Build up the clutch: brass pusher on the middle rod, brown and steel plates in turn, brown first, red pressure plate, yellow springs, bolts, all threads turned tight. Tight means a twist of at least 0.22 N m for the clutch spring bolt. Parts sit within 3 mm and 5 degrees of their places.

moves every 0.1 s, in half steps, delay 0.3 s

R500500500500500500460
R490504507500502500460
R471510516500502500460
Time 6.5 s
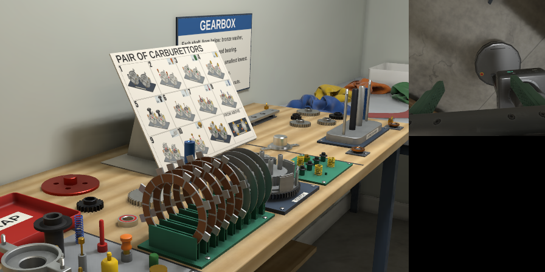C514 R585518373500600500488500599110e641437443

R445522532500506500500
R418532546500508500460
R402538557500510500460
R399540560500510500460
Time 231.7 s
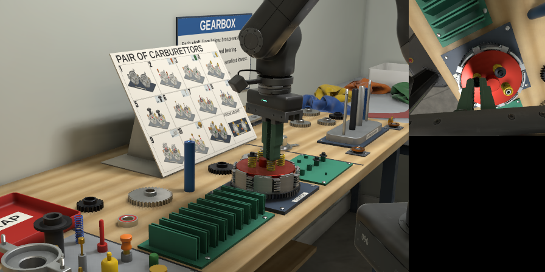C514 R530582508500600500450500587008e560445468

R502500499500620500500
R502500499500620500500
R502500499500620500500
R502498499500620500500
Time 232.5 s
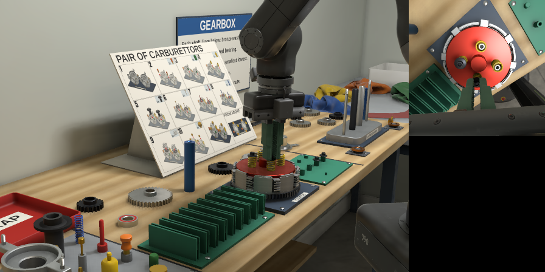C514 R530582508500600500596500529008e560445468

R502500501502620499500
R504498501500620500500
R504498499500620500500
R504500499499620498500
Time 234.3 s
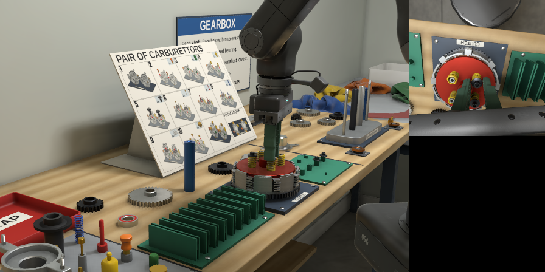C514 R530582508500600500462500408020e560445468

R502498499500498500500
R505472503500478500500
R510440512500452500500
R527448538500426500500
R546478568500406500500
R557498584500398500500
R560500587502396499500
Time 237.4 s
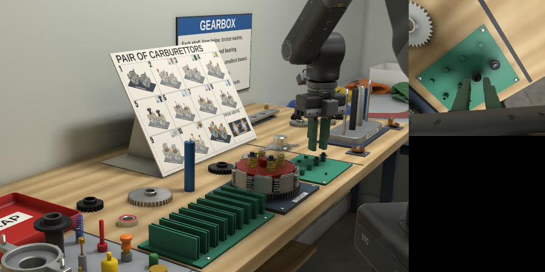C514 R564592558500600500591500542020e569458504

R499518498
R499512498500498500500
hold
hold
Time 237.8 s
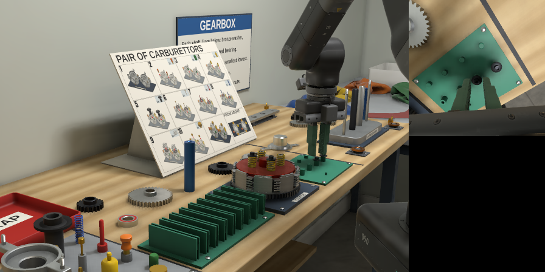C514 R564595558500600500591500542020e568460506

R501498498500500500480
hold
hold
hold
hold
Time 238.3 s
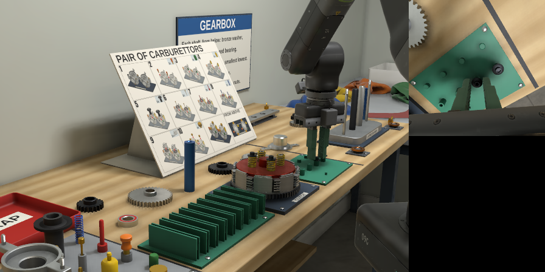C514 R564597558500600500590500543020e568461507

R499500498
hold
hold
R499482498
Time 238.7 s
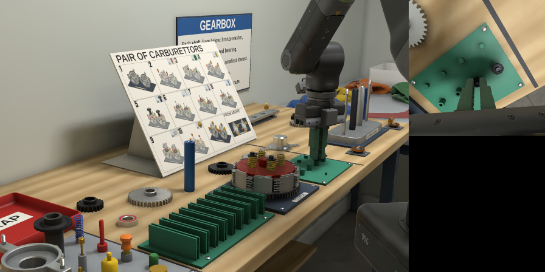C514 R564597558500600500590500543009e568461507

R494464493500498500500
R476444476502484499500
R458436456500464500500
R450444448500440500500
R450460450500422500500
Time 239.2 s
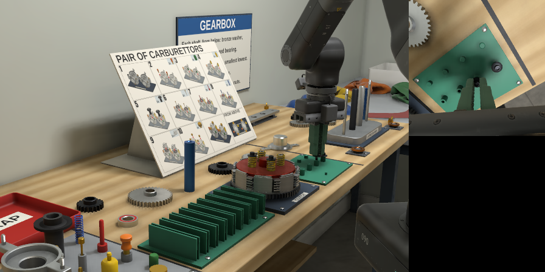C514 R563593558500600500590500544008e568459505

R456476456500408500500
R463484465498400501500
R468488468498396501500
R470488467500394500500
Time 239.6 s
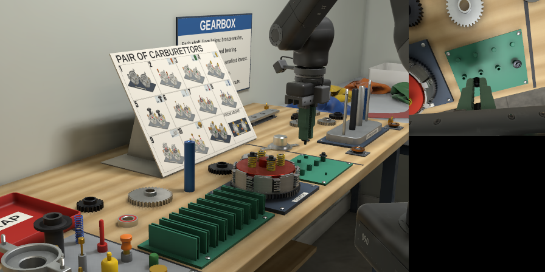C514 R553582548500600500565499576008e567451491

R467486466500394500500
R468486468500396500500
R468488468500396500500
R468488468500394500500
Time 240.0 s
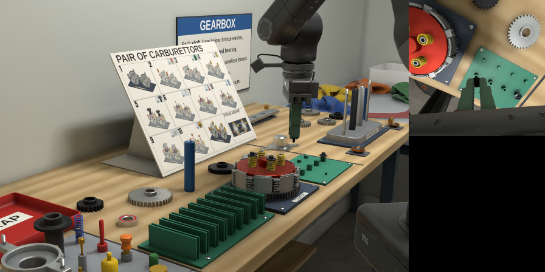C514 R546579541500600500493500600008e566449485

R467488466500394500500
R468488468499394502500
R468488468499394502500
R468488468500396500500
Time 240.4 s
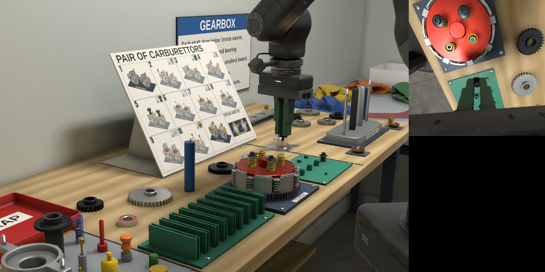C514 R539576534501600500424500565008e564447479

R470490467500400500500
R473494470500408500500
R481506478500434500500
R490516488500464500500
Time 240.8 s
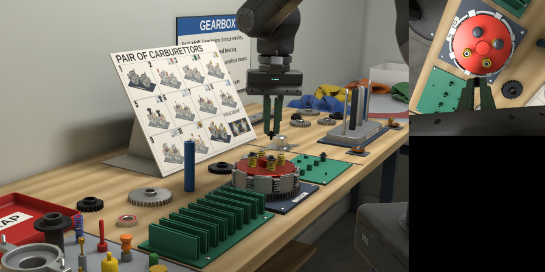C514 R531574527500600500400500491008e563446474

R496516495498484501500
R499510498
R499504498501500502500
hold
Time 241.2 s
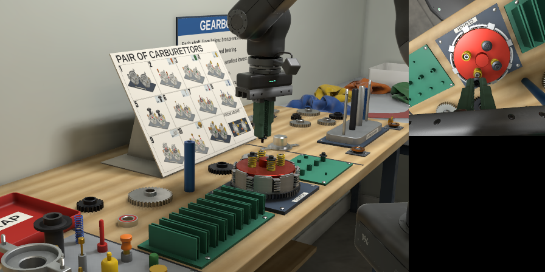C514 R527575523501600500417501444008e561446473

hold
hold
hold
hold
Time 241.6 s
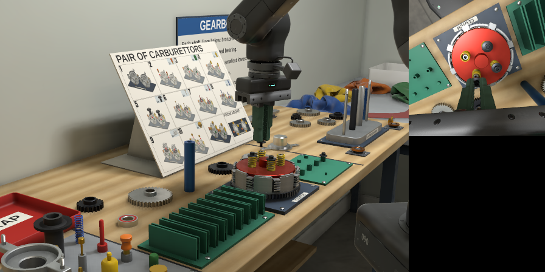C514 R527577523500600500419500442008e560447474

R503498497
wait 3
R502504499
R504508499
R504512499
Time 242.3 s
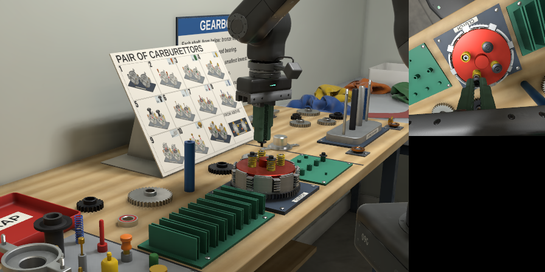C514 R527576522500600500418500442008e560447473

R501514498
R501514498
R501510498
hold
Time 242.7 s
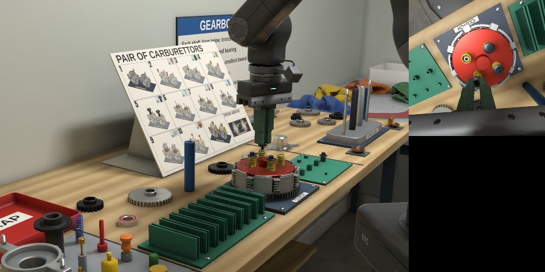C514 R527579523500600500418500442008e559447474

hold
R502500499500550500500
R502500499500600500500
R502500499502618499500
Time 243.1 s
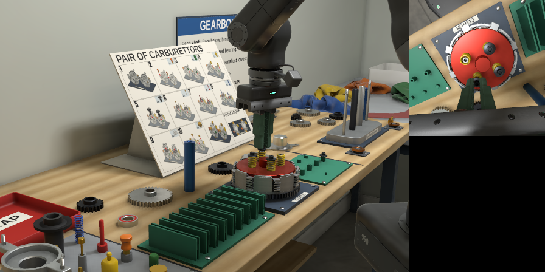C514 R527580522500600500418500442008e558448475

R502500499501620498500
R502500499500620500500
R502500499500620500500
R502500499500620500500
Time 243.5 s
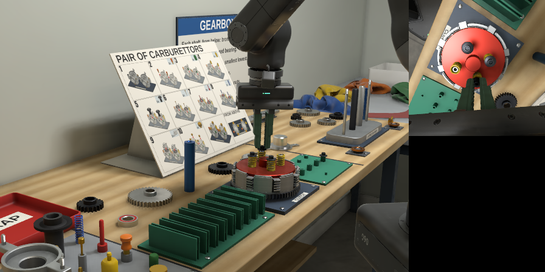C514 R527580522500600500400500507008e558448475

R504500499500620500500
R504500499500620500500
R504500499500620500500
R504500499499622498500
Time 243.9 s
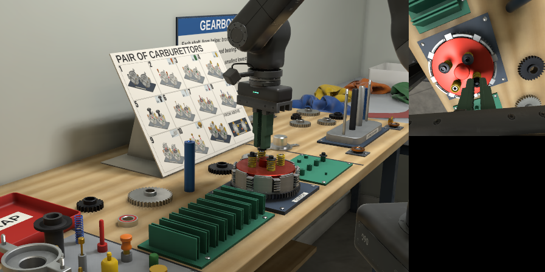C514 R527580522500600500443500582008e558448475

R503500497499622498500
R503500497500620500500
R501500498500620500500
R502500499500620500500
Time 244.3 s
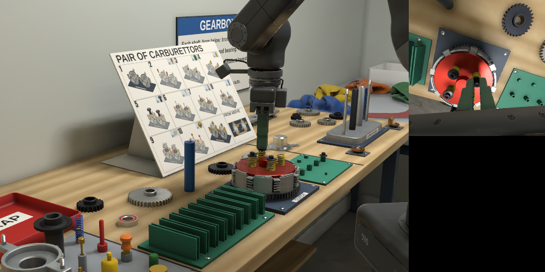C514 R527580523500600500530500595008e558448475

R502500499500618500500
R502500499500618500500
R502500499500620500500
R502500499502620499500
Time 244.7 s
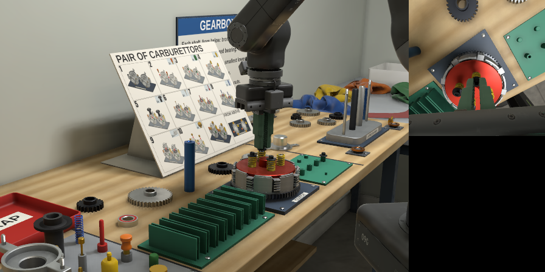C514 R527580522500600500593500536008e558448475

R502500499502620499500
R504500499500620500500
R504500499500620500500
R504500499500620500500
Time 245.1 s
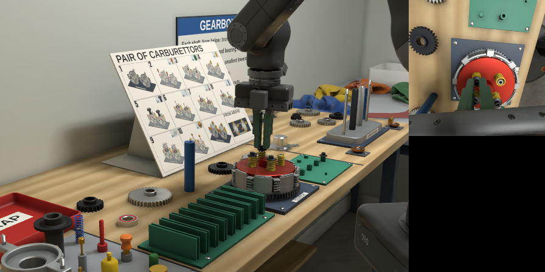C514 R527580522500600500587500450007e558448475

R504500499500620500500
R504500499500620500500
R504500499499610498500
R504500499499570498500
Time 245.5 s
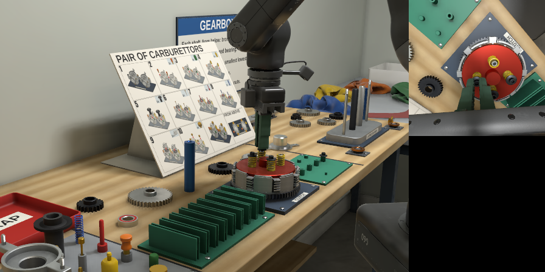C514 R527580522500600500515500401007e558448475

hold
hold
hold
R501498498500500500500
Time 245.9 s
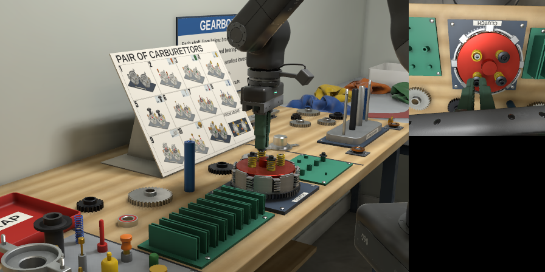C514 R527580523500600500452500412007e558448476

hold
hold
hold
R501498498500500500510
R501498498500500500506
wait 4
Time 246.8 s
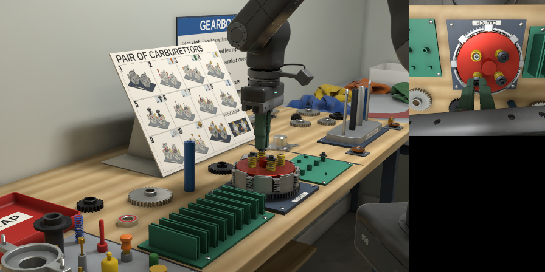C514 R527580523500600500452500412013e558448476

R502500499500480500500
R504500499502434499500
R503500497502398499500
R501500496500384500500
R501500498500380500500
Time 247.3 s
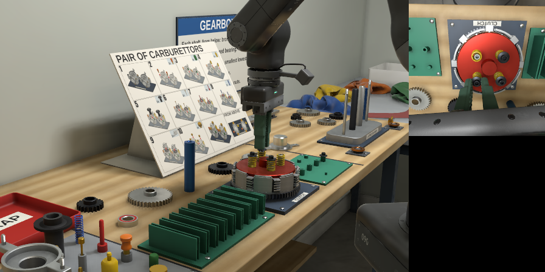C514 R527580523500600500453500412013e558448476

R502500499500380500500
R501498498500382500500
R499498498500382500500
R501498498500380500500
